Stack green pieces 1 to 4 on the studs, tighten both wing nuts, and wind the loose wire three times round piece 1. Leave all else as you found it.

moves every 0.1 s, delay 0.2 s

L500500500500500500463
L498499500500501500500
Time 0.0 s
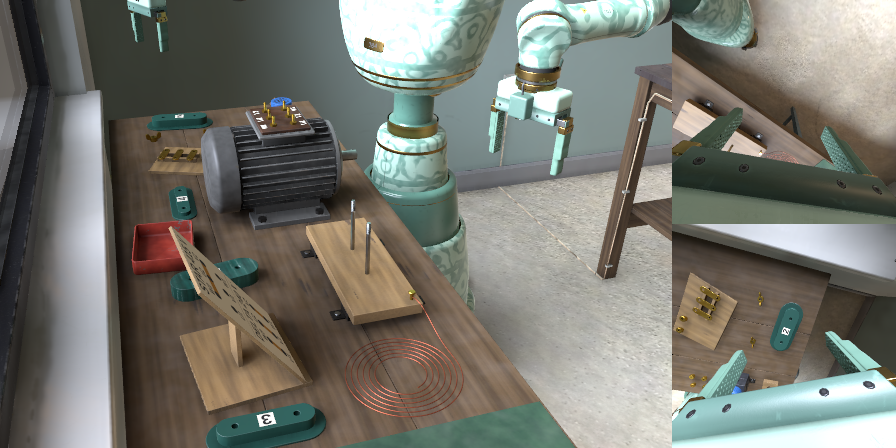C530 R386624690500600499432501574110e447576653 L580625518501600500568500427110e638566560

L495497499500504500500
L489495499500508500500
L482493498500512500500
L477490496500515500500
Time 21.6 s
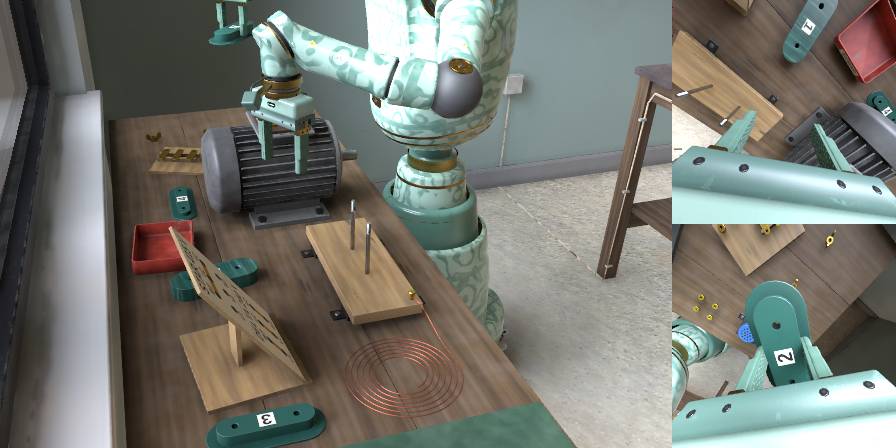C530 R439616687500600499409500541046e469555751 L479633529500600500428500569076e549593513

B500549500
B500553500
B500556501
B500558501
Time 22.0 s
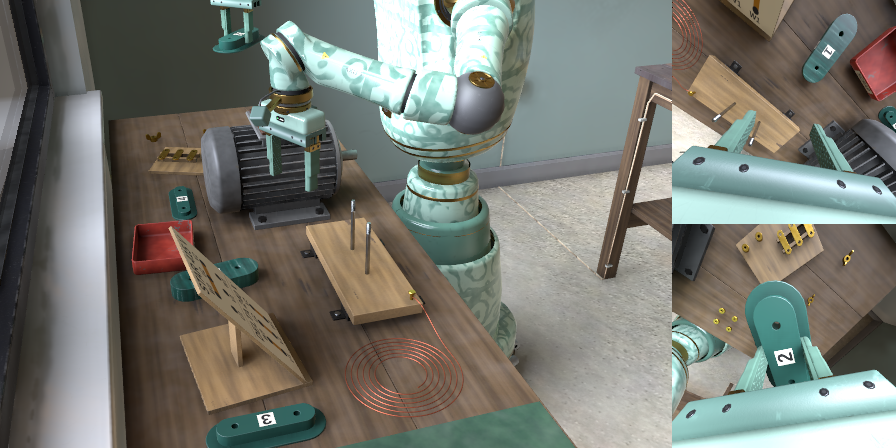C530 R444616668500600500409500541046e475555732 L484633511500600500428500569076e555593493

B500560500
B500560500
B500559500
B500557501
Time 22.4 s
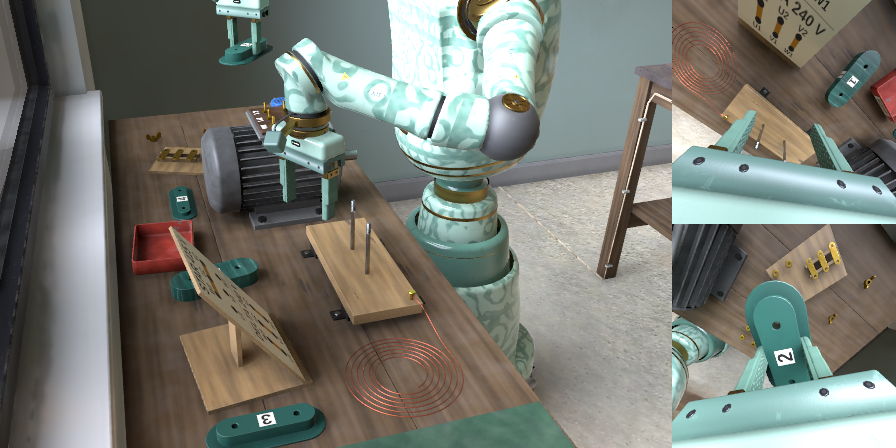C530 R451616644500600500409500540046e482555707 L492633486500600500428500569076e562593469

B500555500
B500552500
B500547500
B500541501
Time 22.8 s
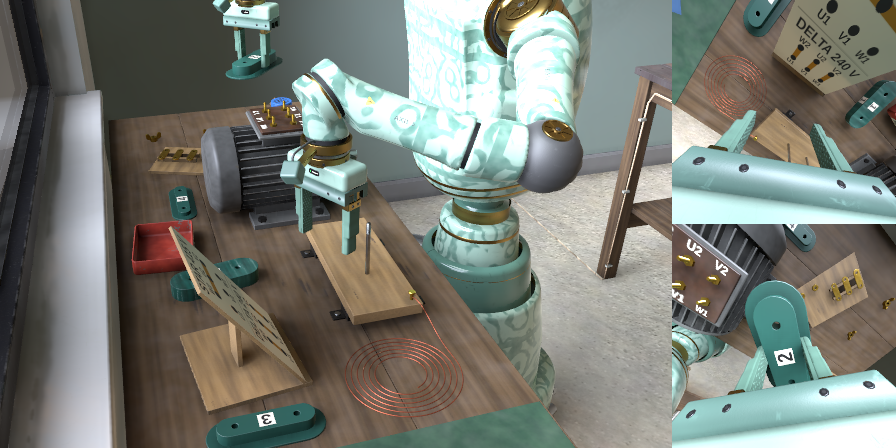C530 R458616620500600500409500540046e489555684 L498633462500600500428500569076e569593446

B500535500
B500529500
B500522500
B500515500
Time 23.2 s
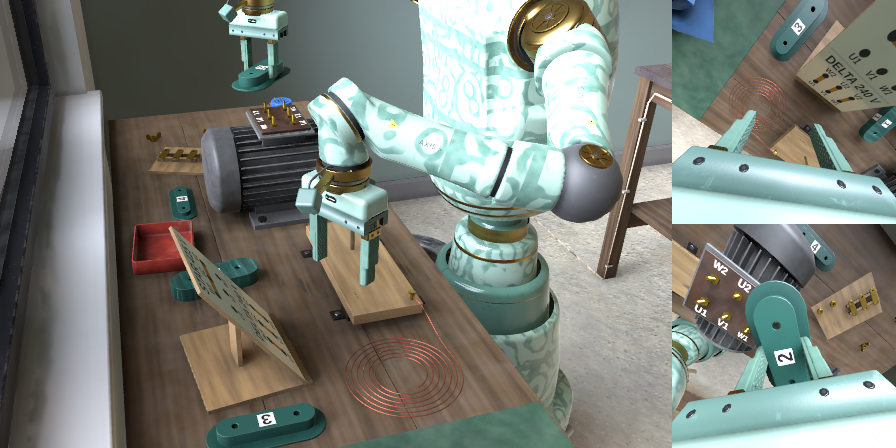C530 R463616604500600500408500540046e493555669 L503633446500600500428500569076e573593431

B500507500
hold
hold
L497501505
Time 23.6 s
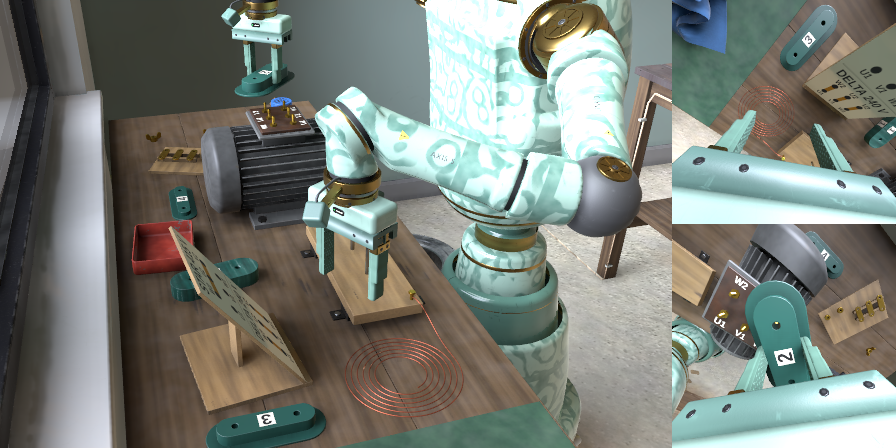C530 R465616598500600500408500540046e494555665 L505633441500600500428500569076e575593427

L493503509500501500500
L486506517500503500500
L479508526500504500500
L473511533500505500500
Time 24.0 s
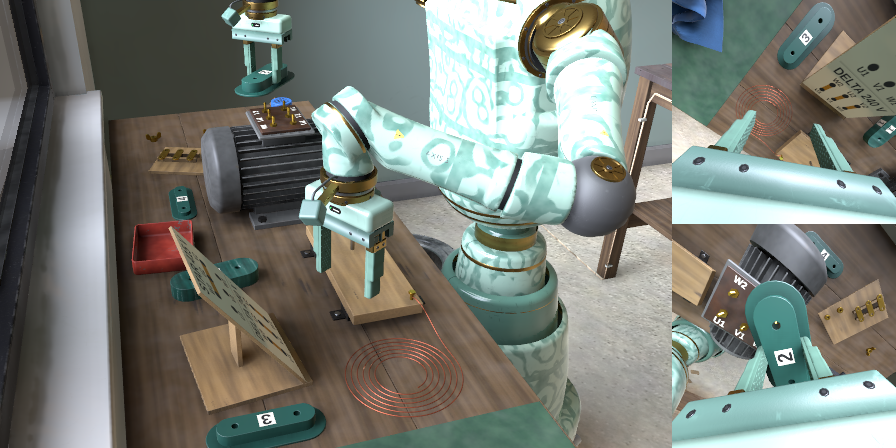C530 R464616599500600500408500540046e494555665 L503634444500600500428500570076e570595428

L469512537500506501500
L468513539500506501500
L468513539500506501500
L467513539500506501500
